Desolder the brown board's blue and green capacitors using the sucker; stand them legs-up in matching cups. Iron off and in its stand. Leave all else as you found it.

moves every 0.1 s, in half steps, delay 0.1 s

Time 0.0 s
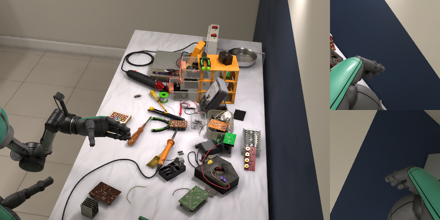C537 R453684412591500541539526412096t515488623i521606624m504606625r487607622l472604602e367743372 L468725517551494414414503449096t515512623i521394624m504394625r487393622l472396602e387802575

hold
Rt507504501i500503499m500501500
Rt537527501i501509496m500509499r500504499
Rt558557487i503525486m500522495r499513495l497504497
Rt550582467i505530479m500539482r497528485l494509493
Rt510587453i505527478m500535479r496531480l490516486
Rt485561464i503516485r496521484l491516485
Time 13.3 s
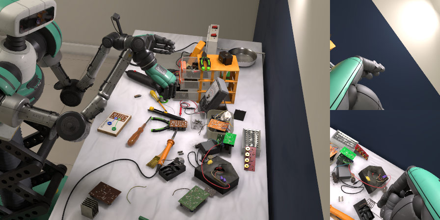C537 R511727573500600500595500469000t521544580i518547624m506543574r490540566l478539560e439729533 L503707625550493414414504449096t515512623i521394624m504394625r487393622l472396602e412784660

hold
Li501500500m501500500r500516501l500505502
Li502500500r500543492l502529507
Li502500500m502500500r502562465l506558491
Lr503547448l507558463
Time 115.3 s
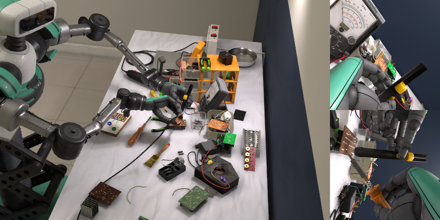C537 R523770598573541445566482573012t520537623i521567627m504562627r488555621l473557609e434743531 L529767623518496402406471484019t515470624i524435626m506436625r490460564l478461558e435730711

hold
hold
hold
hold
hold
Rt499519492m500495498r500498499
hold
hold
hold
hold
hold
hold
hold
hold
hold
hold
hold
hold
hold
hold
hold
hold
hold
hold
R500500500
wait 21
R498500501
hold
hold
hold
hold
hold
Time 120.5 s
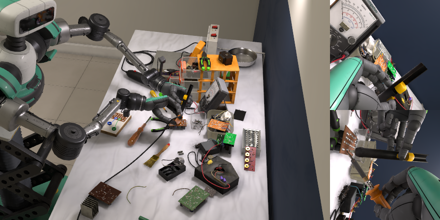C537 R523770598573541445566482573012t520537623i521567627m504562627r487554620l473557609e434743531 L529767623518496402406471484019t515470624i524435626m506436625r490460564l478461558e435730711

hold
hold
hold
hold
hold
hold
hold
hold
hold
hold
hold
hold
hold
hold
hold
Rt498519492
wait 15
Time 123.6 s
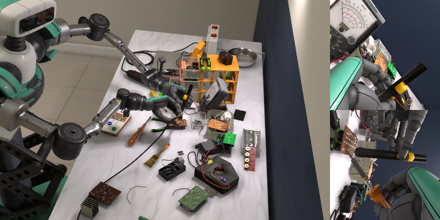C537 R523770598573541445566482573012t520537623i521567627m504562627r487554620l473557609e434743531 L529767623518496402406471484019t515470624i524435626m506436625r490460564l478461558e435730711

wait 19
L498500501
L496500502
L496502502
L496502502
R500500500
L498502501
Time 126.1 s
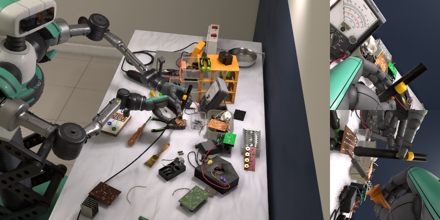C537 R523770598573541445566482573012t520537623i521567627m504562627r487554620l473557609e434743531 L529768624518496402406471484019t515470624i524435626m506436625r490460564l478461558e435731711

hold
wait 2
Lt500495499i499503499m500504499r500499499l500500499
Lt500494499r500499498l500499498
Lm500504498r500499497
Ll501499498
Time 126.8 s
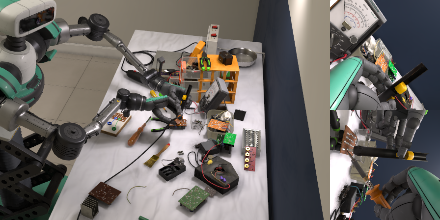C537 R523770598573541445566482573012t520537623i521567627m504562627r487554620l473557609e434743531 L529768624518496402406471484018t515470624i523436625m506437625r490459563l478460557e435731711

Lr500500498l501500498
hold
hold
R492478479
R483456459502498499500
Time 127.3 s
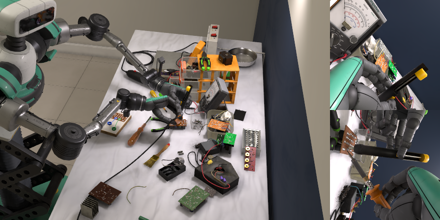C537 R523770598573541445566482573012t520537623i521567627m504562627r487554620l473557609e434743531 L529768624518496402406471484017t515469625i523436625m506438625r490459560l479460554e435731711

R476444454511492499500
R471448463521486501500e473480426
R474460477528484502500e471484434
R477470489530482503500
R479480497532480502500
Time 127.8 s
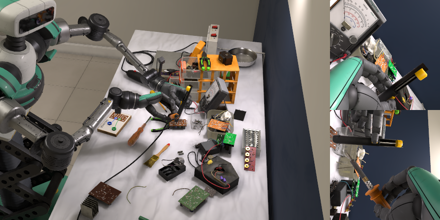C537 R516759590577550460558471576012t520537623i521567627m504562627r487554620l473557609e429739515 L529768624518496402406471484017t515469625i523436625m506438625r490459560l479460554e435731711

R479480497532480502500 L501496502
R479482497532480502500 L504474503500502500500
R479480497530480503500 L505456502501506497500
R479482497530480503500 L492462488501518493500
R479482497532480502500 L474482475501530488500
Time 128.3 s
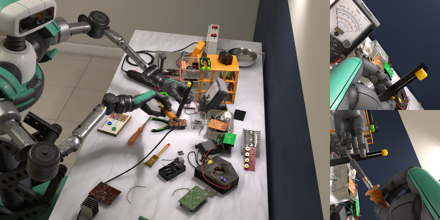C537 R511754591580559490546451574012t520537623i521567627m504562627r487554620l473557609e420740504 L529763624515496401405472487017t515469625i523436625m506438625r490459560l479460554e435728712

R479484497532480502500 L463496465500538487500
R480482496532480502500 L460502464500538487500
R481484498529480501500 L460504464501538488500
R479484499529480501500 L461502465500538487500
R479484499532480502500 L462500463500538487500
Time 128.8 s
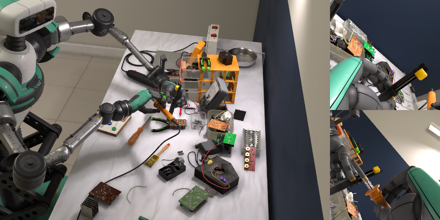C537 R505750591578559522534431564012t520537623i521567627m504562627r487554620l473557609e411743497 L519762615482497402403483519017t515469625i523436625m506438625r490459560l479460554e441722706

R481486498532480502500 L462502463500536487500
R481486498532480502500t497519492r501500500 L462502463502536486500e527494460
R481486498532480502500 L462502463500536487500
R481486498530480503500 L461504461500536487500
R483486502529480501500 L463516465501534488500
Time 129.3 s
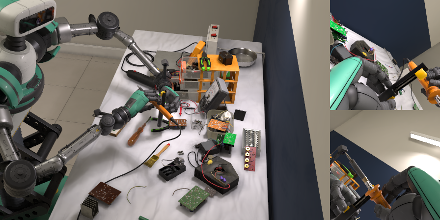C537 R500746592569550552526416547012t519537623i521567627m504563627r488555621l473557609e403750495 L508763606451501413413495549017t515469625i523436625m506438625r490459560l479460554e447721697

R486486507531480500500 L475532476500524491500
R493490512530482503500 L488546488500512496500
R509494529523486502500 L494540496
R527496542515490499500 L498522501
R536498552 L501508502
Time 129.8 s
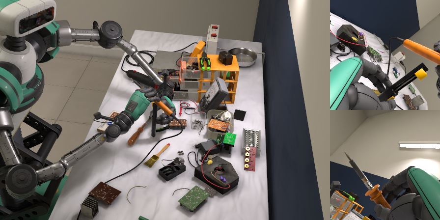C537 R499743597559536572522407529012t519537623i521567627m504563627r488555621l473557609e402758500 L503771601438504421421499562017t515469625i523436625m506438625r490459560l479460554e451727688

R536502547
R523502529
R507500510
hold
Rt499519492
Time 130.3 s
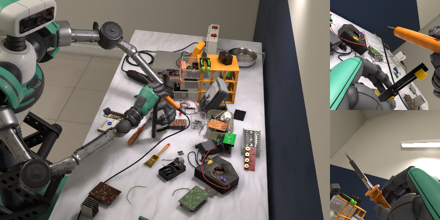C537 R505743605558535574521406527012t519537623i521567627m504563627r488555621l473557609e410760509 L503772601439504421421499561017t515469625i523436625m506438625r490459560l479460554e451728687

hold
hold
hold
R496516497501500502500
R494532496503500501500
R495540498 Lt499495499i500502500m500503500
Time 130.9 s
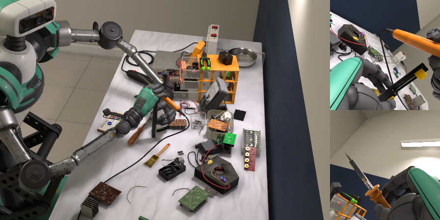C537 R505746604558535574522406527012t519537623i521567627m504563627r488555621l473557609e409761509 L503772602439504421421499561017t515469625i523436625m506438625r490459560l479460554e451728687

R498538501
R500544500
R500546500
R500548500e488522517
R503548501e488522517
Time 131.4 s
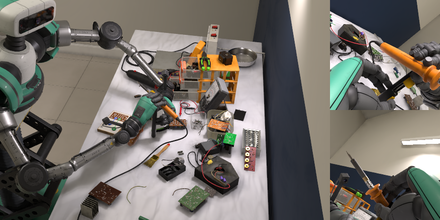C537 R504755604558534574521406526012t520539623i521568627m503563627r488556621l473557609e406766511 L503772602439504421421499561017t515469625i523436625m506438626r490459560l479460554e451728687

R503546501i499480494r500498499e490518516
R504540500e493514512
R504530498t498515493i500478494m501492497e495510509
Rt497511495m501489495r500499500e496508506
R504524500
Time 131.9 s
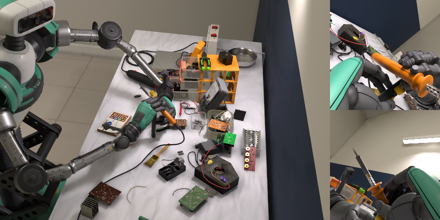C537 R503760604558534574521406526010t521543621i521572628m504566628r488556621l473557609e404768513 L502772602439504421421499561017t514469625i523436625m506438626r490459560l479460554e451728687

hold
hold
hold
Lt501497499i500501499m500501499
Lt500499500i500499500m500501500
Lt500501500m500499500
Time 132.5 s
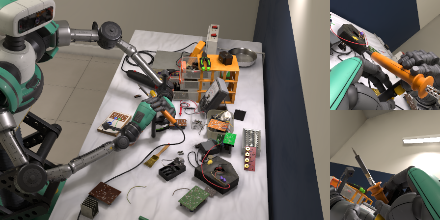C537 R503760604558534574521406526010t521543621i521572628m504566627r488557621l473557609e404768513 L502772602439504421421499561018t514470625i523437625m506438625r490459560l479460554e451728687

Lt500501500i500498500m500498500
Lt500501500i500498500m500497500
Lt500502500i500497500m500497500
Lt500503499m500497500
hold
Lt501501500r500500502l500500502
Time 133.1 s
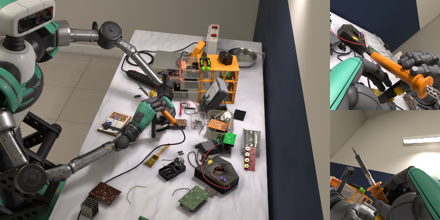C537 R503760604558534574521406526010t522543621i521572628m504566627r488557621l473557609e404768513 L502772602439504421421500561025t514474625i523433625m506434626r490459560l479460554e451728687

Lr500501504l500500503
Lt501499500r500501504
Lr500500504
L504502500501502497500t501494500i500505500m500505500l500501503
L504500500503502492500t500495500
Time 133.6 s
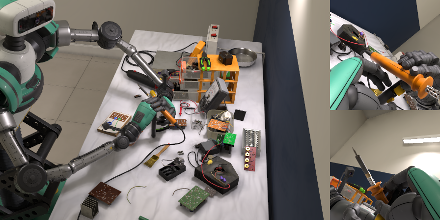C537 R503760604558534574521406526010t522543621i521572628m504566627r488557621l473557609e404768513 L502772601439504421421500561026t515474624i523433625m506433626r491460564l479460557e451728687

L504500500504502489500t500495500i500505500m500506500
Lt500501500m500506500
Li501500500m500506500
Lt500496499i500502499m500501499l500500499
Lr500500499
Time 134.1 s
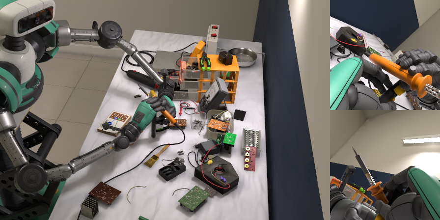C537 R503760605558534574521406526010t522543621i521572628m504566627r488557621l473557609e404768513 L503772602438509422422503562020t515473625i524437626m506439626r490459566l479461560e451727687

Ll500500498
Li500501500r500500498
hold
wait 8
L504504500
L506504499
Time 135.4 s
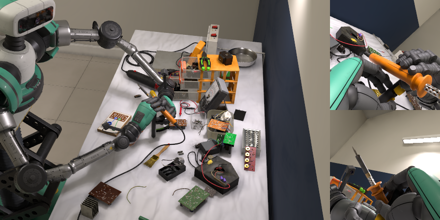C537 R503760604558534574521406526010t522543621i521572628m504566627r488557621l473557609e404768513 L503772602438509422422503562019t515472625i524437626m506438626r491459564l478461558e451727687

hold
hold
R504514500
R503502501
R500494500
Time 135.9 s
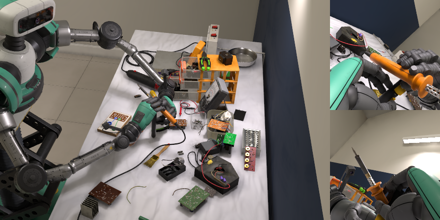C537 R503759604558534574521406527011t521542622i521571628m504565627r488557621l473557609e404768513 L503772601438509422422503562019t515472625i524437625m506438625r491459564l478461558e452727686

R498490501i499478494m500490496 L503502501
R498494501i499481495 Lt499496499
Rt498516493i499484495m500493497
R500498500
Rt499518493m501495498
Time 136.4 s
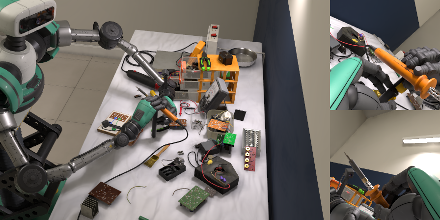C537 R503758604558534574522406527012t519537623i521566627m503562626r488555621l473557609e404768512 L504772602438509422422503562019t516471625i524437626m506438625r491459564l478461558e452727687

hold
Rt500519492i500486496
hold
R500494500
R499462503
R496430500
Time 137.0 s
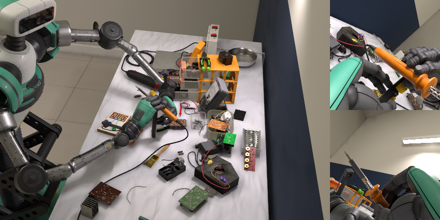C537 R503757604558534574522406526012t520537623i521566627m504562626r488555621l473557609e405767512 L504772602438509422422503562019t516471625i524437626m506438625r491459564l478461558e452727687

R480428476
R466448452497500499500
R464474440488506499500t501519493
R470490443479512499500 L500496500
R486502462472516498500 L500478500
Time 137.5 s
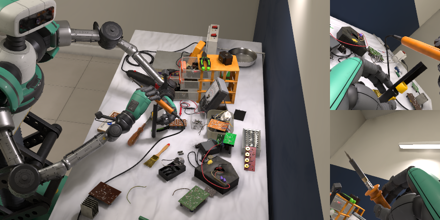C537 R498743596560536572522407529012t520537623i521566627m504562626r488555621l473557609e402759501 L503772602438509422422503562019t516471625i524437626m506438625r491459564l478461558e452727686

R501506484469518495500t501520492m500495499r500499500 L502456504500498500500
R513508498467518496500 L511448513500490504500
R517510503467520496500 L521456521500480509500
R518510505467520496500t501521491m500496498r500499500 L529474528499472512500
R516510506465520497500 L533490531497468512500e482490536
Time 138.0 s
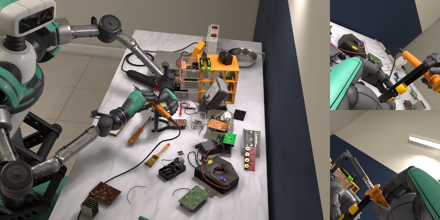C537 R499745591571551549526417550012t521537623i521567627m504562627r488555621l473557609e402749494 L506763604444507418418500557019t515471624i524437626m506438626r491459564l478461558e450722693

R518510505466520499500 L534498535497468512500
R518510505468518498500 L536500534497468512500
R516510506467518496500r500498499 L535500532498466514500
R516510506467520496500 L534498530498466514500
R519510507465520497500e542474522 L534498530497466512500
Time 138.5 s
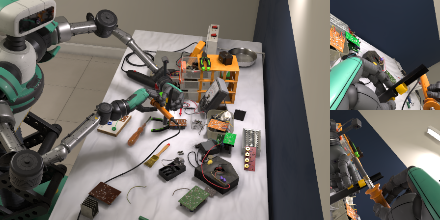C537 R504749591578559519534434567012t522538623i521567627m504563627r488554621l473557609e411739495 L516762612469500405405490531019t515471624i524437626m506438626r491459564l478461558e445721701

R519512507466520499500e542474527 L533500531497466512500
R519512507468520498500r500500501e542482531 L535498532498466514500
R519510507467520496500 L535494532498466514500
R519512507467520496500 L534500530498468514500
R519510507467518496500 L534500528497468512500
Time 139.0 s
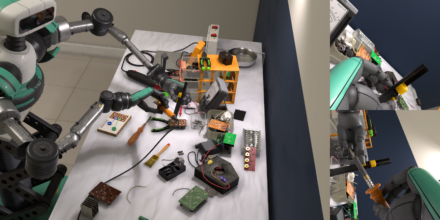C537 R509753591580558486546455577012t522538623i521568627m504562626r488553621l473557609e421735503 L527762620500497400403478501019t515471624i524437626m506437626r491459564l478461558e439723708

R518514505466518499500 L524518522498476510500
R519514507465520497500 L513530514501486506500
R520516508467520496500 L505522506
R522518509468520498500 L501508502500498500500
R525524519472518498500e531496565
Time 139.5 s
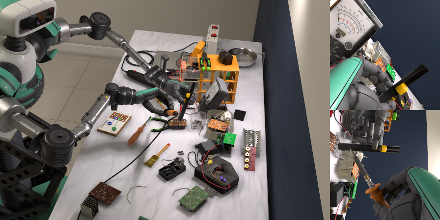C537 R514756591577546456558478578012t522538623i521568627m504562627r488553622l473557609e431733515 L533766624517497401406470485019t514471624i524437626m506437626r491459564l478461558e437729710

R526530532477514498500e529500570
R524532540486508498500e522508565
R517530541t499521491m500497499
R509518524
R502506508
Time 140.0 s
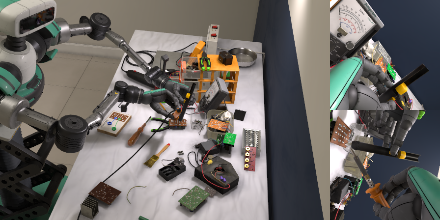C537 R521763599572536440566490574012t522539623i521568627m504563627r488553622l473557609e437735532 L533766624517497402406470484019t514471624i524437626m506437626r491459564l478461558e436729710

hold
R498498501500498500500
L500500500
hold
R500498500 L497498499
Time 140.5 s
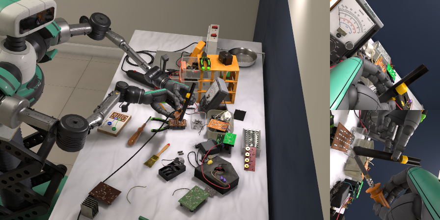C537 R521764600572536441566490575012t522539623i521568627m503563627r488554622l473557609e437735533 L533766624517497402406470484019t514471624i524437626m506437626r491459564l478461558e436729710

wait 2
R500498500 L498498501
Rt498519491
hold
R502502499 L498500501
R506508495 L496502502
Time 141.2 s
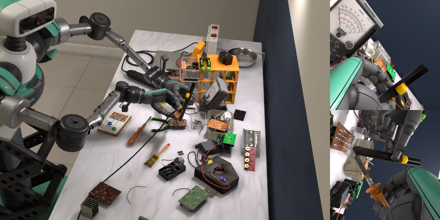C537 R521764600572536441566490575011t522539622i521569627m503563627r488554622l473557609e437735533 L532766624517497402406470485019t514471624i524437626m506437626r491459564l478461558e436729710

R512516492 L494502501
R513516489 L494502501
R512516492 L494504501
R509514496 L494504501
R504510500 L496502500
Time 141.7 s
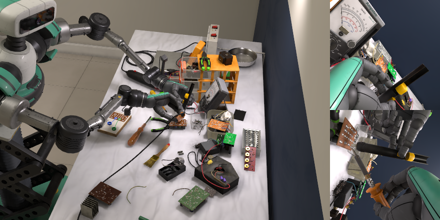C537 R524767598572536441566490575011t522539622i521569627m503563627r488554622l473557609e437736532 L531767625517497402406470484019t514471624i524437626m506437626r491459564l478461558e435730711

R501506502
R499504503
hold
hold
hold
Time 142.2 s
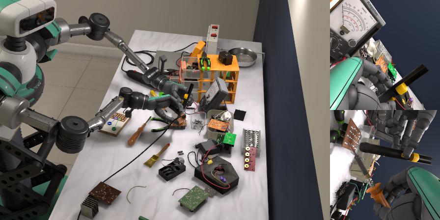C537 R525769598572536441566490575011t522539622i521569627m503563627r488554622l473557609e437737533 L531767625517497402406470485019t514471624i524437626m506437626r491459564l478461558e435730711

hold
R499500498
hold
R500502500
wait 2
R500500500
hold
L498500501
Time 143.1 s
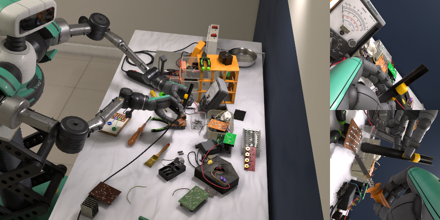C537 R525770598572536441566490575011t522539622i521569627m503563627r488554622l473557609e437738533 L531767625517497402406470485019t514471624i524437626m506437626r491459564l478461558e435730711

R498500501 L498502501
L497502499
L497500499
L497500499
L498500501
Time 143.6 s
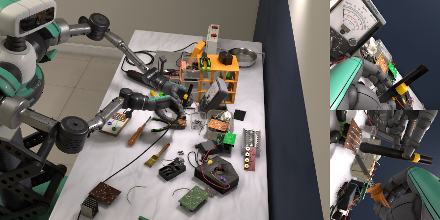C537 R525770598572536441566490575011t522539622i521569627m503563627r488554622l473557609e437738533 L530767625517497402406470485019t514471624i524437626m506437626r491459564l478461558e435730711

Rt497518492r500499499 L498502501
hold
hold
L500500500
hold
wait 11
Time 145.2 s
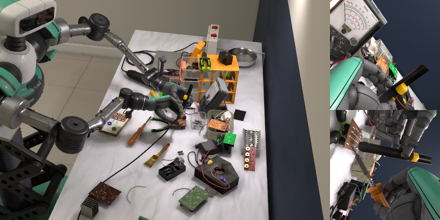C537 R525770598572536441566490575012t521539622i521569627m503563627r487553621l473557609e437738533 L530768625517497402406470485019t514471624i524437626m506437626r491459564l478461558e435730711

hold
hold
hold
hold
hold
R500500500
hold
hold
R498500501
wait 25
L499500498
hold
